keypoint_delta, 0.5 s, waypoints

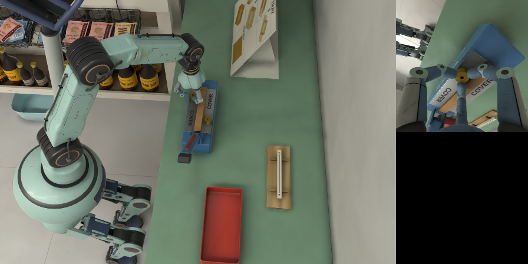R -64 1254 955, 0 100 -1, 100 0 -3, 21, tips 0 -18 132, 16 10 132, -16 8 132. Base. Camera 1334, -3 84 54, 100 4 0

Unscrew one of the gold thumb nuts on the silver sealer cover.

R500499501528500476470500525t500504497i493494495m508497495 B500500500
